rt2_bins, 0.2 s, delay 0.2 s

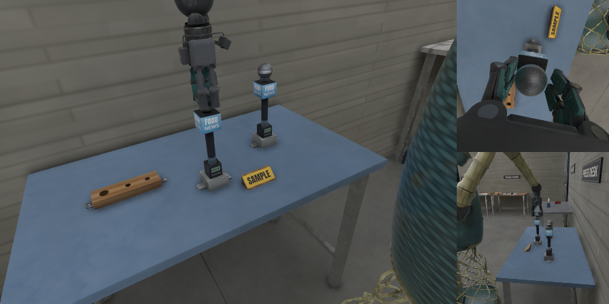R 660 3 282, 0 0 -100, -86 50 -1, 60. Base. Camera 167 455 526, 58 -62 -53, -75 -66 -6

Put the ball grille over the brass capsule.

0 128 128 128 128 130 214 119 128 128 128
